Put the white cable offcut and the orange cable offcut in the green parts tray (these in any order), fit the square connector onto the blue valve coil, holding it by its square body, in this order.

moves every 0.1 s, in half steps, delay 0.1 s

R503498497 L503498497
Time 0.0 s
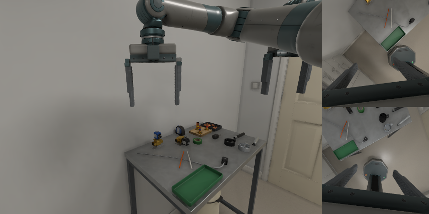C514 R610520380500600500600500505128e693443389 L493523359500600500600500505128e572459389

hold
L502498496
L498498495499498502500
L495498491497498503500
L492498488496496505500
L491500485494496504500
L488500482493494506500
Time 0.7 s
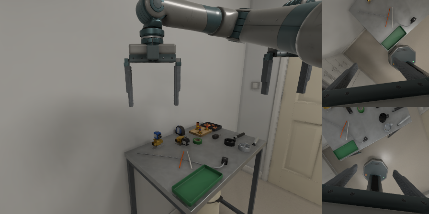C514 R610520380500600500600500505128e694443389 L492523358499600499600501506128e572460389

L485500479493494508500e497530507
L482500475492492510500e496536509
L479500472489492511500e496538509
L475498470488492513500e496540509
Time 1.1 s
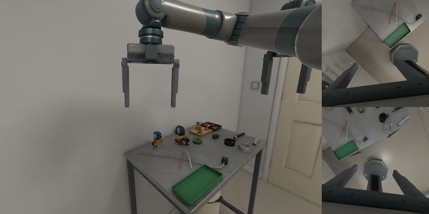C514 R610520380500600500600500505128e694443389 L490524356495600494599505510128e571463390

L472496467486490514500e492548510
L471494464486490514500e492550510
L470494462483488515500e492554510
L469492459482488517500e493552508
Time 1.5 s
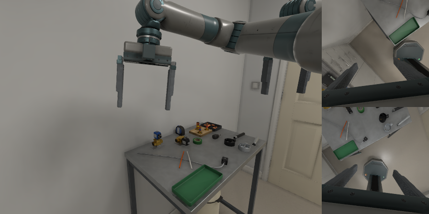C514 R610520380500600500600500505128e694443389 L485524351489598486598513515128e570470391

L466490456482488518500e493556508
L464486455481488520500e493564508
L464484455480486522500e489570506
L464480455479486526500e494574504
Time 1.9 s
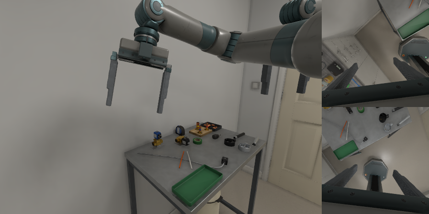C514 R610520380500600500600500505128e694443389 L479523344481595475595524519128e568478392

L463476452478486528500e492576503
L463472452476488527500e489580500
L465464453475488529500e490582498
L464460455474488531500e487586495
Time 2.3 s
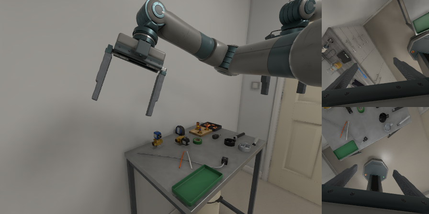C514 R610520380500600500600500505128e694443389 L473519337470587462589540523128e566490393

L465456458474488532500e490590492
L467450460473490534500e487594488
L471446466472490536500e489596485
L474440470471492538500e491602481
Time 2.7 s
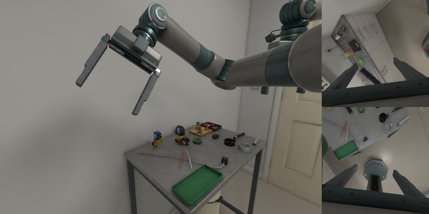C514 R610520380500600500600500505128e693443389 L467512330459574447578558521128e563503392

L475436477471492540500e490602477
L479432483470496542500e486602471
L482430491470498542500e486604466
L486426498469500544500e485604462
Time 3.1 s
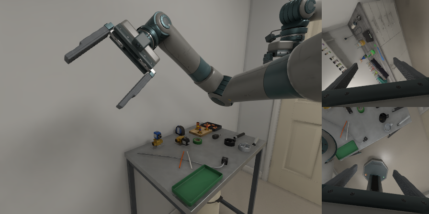C514 R610520380500600500600500505128e694443389 L462503326447554434562577513128e561519388

L493424508468500545500e483604456
L499422517468502547500e484606450
L506420526469504548500e480604444
L514420534471506551500e475604436
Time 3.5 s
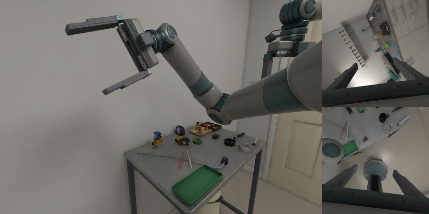C514 R610520380500600500600500505128e694443389 L460491327437526427541591498128e558536382

L525422540472508553500e469602429
L535424547475508555500e463600422
L550426553478510558500e452596416
L563430556481512561500e443590407
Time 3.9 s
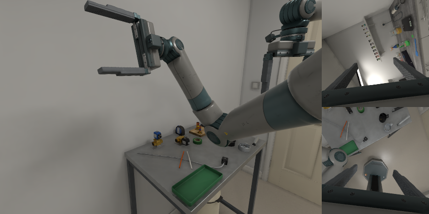C514 R610520380500600500600500505128e694443389 L463478334431495428512597481128e553552371

L579438561486516566500e431584400
L593448564487520568500e421576392
L604462567487524568500e412566384
L609480571480526563500e408556376
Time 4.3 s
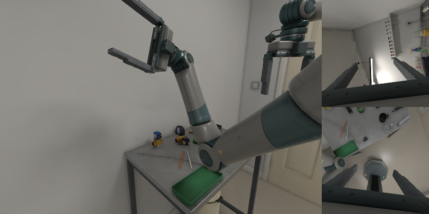C514 R610520380500600500600500505128e694443389 L474467344433463436475593473128e543567355

L607494576466522555500e408546371
L599508586447510545500e409538368
L588516597423490535500e414528367
L574522604407466527500e424518376
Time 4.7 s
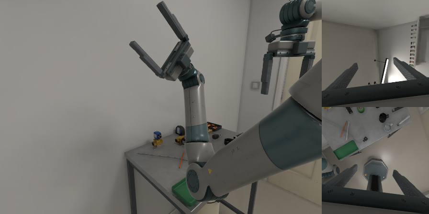C514 R610520380500600500600500505128e694443389 L491465357442433453444574463128e529575334

L557528603400448522500e435510389
L543532600403434521500e447504403
L534538596408428523500e455500415
L527544593415424528500e460496423
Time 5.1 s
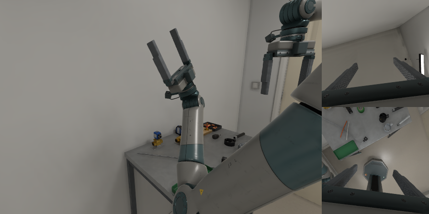C514 R610520380500600500600500505128e694443389 L501470375459410486451535420128e518578315

L521552591419424534500e464494429
L517562589422424537500e466492430
L514572586424426542500e467490432
L514582581428426548500e468488435
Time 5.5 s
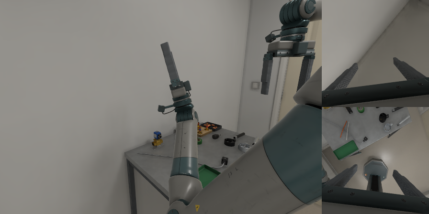C514 R610520380500600500600500505128e694443389 L505479391475405517490485402128e512578302

L513592579430428554500e468486437
L511602574433430559500e469482438
L507610568436432562500e469480440
L505618562438436567500e470478442
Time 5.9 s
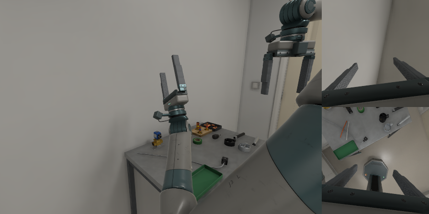C514 R610520380500600500600500505128e694443389 L506493405488413547539452421128e507576291

L502626557438442572500e469476444
L502634553438446576500e469474448
L502644548439452581500e470472453
L504654547439460585500e470470462
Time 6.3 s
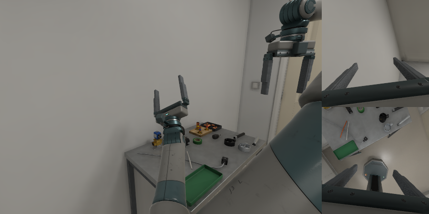C514 R610520380500600500600500505128e694443389 L506514415497432573580455461128e502572281

L513664548438470589500e470468473
L526670554434484587500e471470492
L542664561436498577500e473474519
L561644566438510561500e475480546
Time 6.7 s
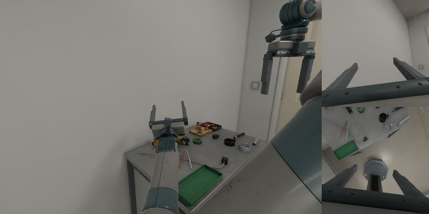C514 R610520380500600500600500505128e694443389 L508541424507463593599491489128e498567276

L577616571444520542500e480484570
L587588568446524526500e483484584
L592564561450526516500e484482591
L589548552454524511500e486480592
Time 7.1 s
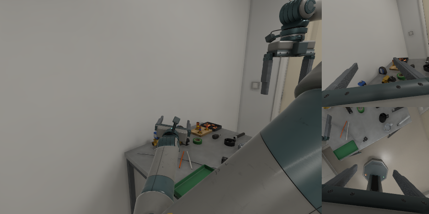C514 R610520380500600500600500505128e694443389 L519563436521499598597515480128e495565285

L582538542457522510500e486476592
L575532533459520511500
L567526525461520512500
L558524517460518514500
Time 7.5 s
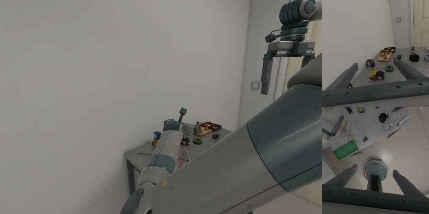C514 R610520380500600500600500505128e694443389 L532571444532524591592514464128e493562299

L549520512462516515500
L542518504463514517500
L533514498465514518500
L525510493465512518500e493456571
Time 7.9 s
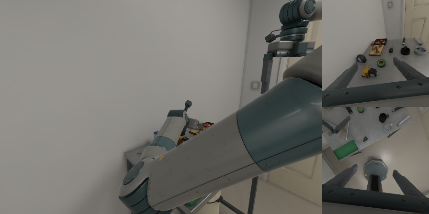C514 R610520380500600500600500505128e694443389 L541575447538546580587511452128e491556312

L515506489466510520500e493452569
L506504485467508521500e495452565
L499500482467508521500e497454559
L493498480469506522500e496454557
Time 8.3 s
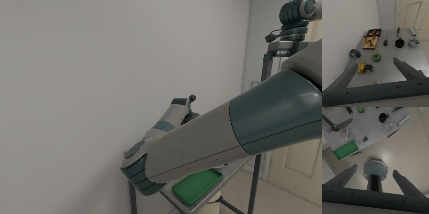C514 R610520380500600500600500505128e694443389 L544577446536567565583510445128e490547325

L488494478469504522500e498454553
L485490474471502523500e498454551
L478486474471502523500e500456548
L475484472474502522500e500456543
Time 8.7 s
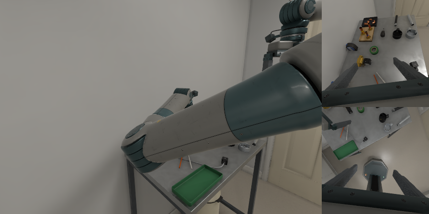C514 R610520380500600500600500505128e694443389 L542577443529579554580510441128e489542331

L471482471474500522500e499456540
L469480470476498521500e498458536
L467478469476496521500e499458534
L466478467475494518500e500460530
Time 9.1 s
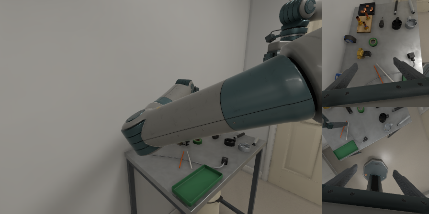C514 R610520380500600500600500505128e694443389 L537574439519589541579511439128e488534337

L464480466475490518500e499460528
L465482464474488515500e500464526
L467486460475484514500e501466524
L467492458474478511500e501468520
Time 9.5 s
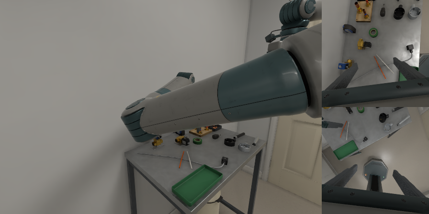C514 R610520380500600500600500505128e694443389 L531571433508595529580511442128e487527341

L470498457474474506500e500474515
L475504460477472504500e501478513
L483508463480472501500e502486512
L487508469482474501500e501488509
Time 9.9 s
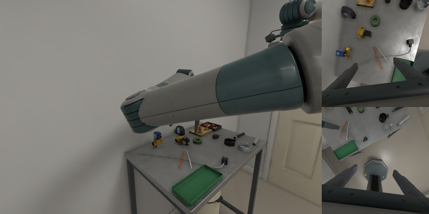C514 R610520380500600500600500505128e694443389 L526571427501599515587506452128e487523343

L492510473485476500500e501492507
L492508477487478499500e502496505
L495508481490482498500e502496505
L497506481492484499500e502498505
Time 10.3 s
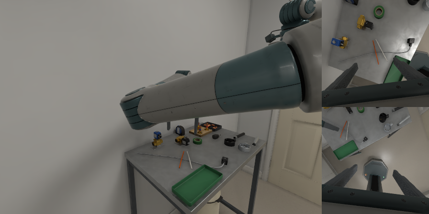C514 R610520380500600500600500505128e694443389 L524573422500600506593502464128e486521343

L498506484494486500500e502498505
L499504487494488500500
L500502489496492500500
L501500492496494500500
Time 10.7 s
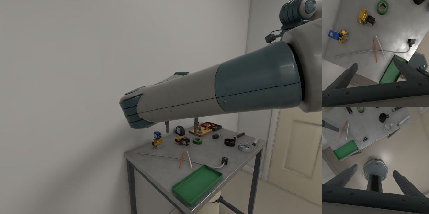C514 R610520380500600500600500505128e694443389 L523575420500600502596500473128e486520343

L500500494
hold
hold
hold
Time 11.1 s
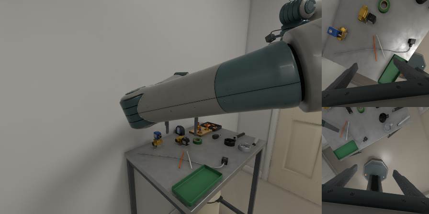C514 R610520380500600500600500505128e694443389 L523575419500600500597500475128e486520343

hold
hold
L503496497
L506494496
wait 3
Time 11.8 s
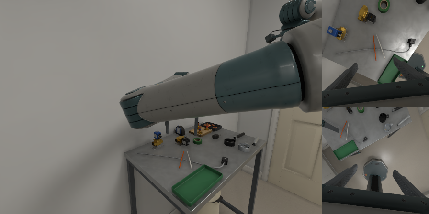C514 R610520380500600500600500505128e694443389 L523575419500600500597500475128e486520343

L501502498500500500465
L501530498
L502562496500500500460
L503586497502500501466
L501594498502500501460
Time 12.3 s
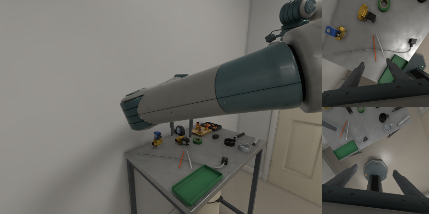C514 R610520380500600500600500505128e694443389 L523581419500600499597500475062e487524342

L501596498502500501465
L502592496
L503564497
L503534497
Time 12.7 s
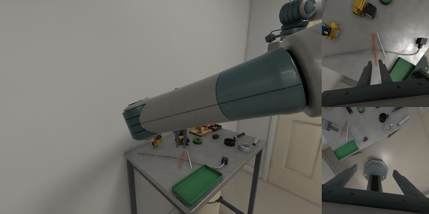C514 R610520380500600500600500505128e694443389 L523595419500600500597500475024e488529341

hold
hold
hold
hold
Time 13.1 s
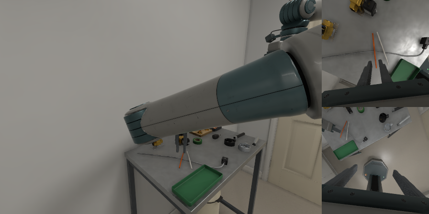C514 R610520380500600500600500505128e694443389 L523600419500600500597500475024e489531340

L502530501500504500500
L504562502500506500500
L504582502499508502500e522528509
L504580502
L504556502500504500500
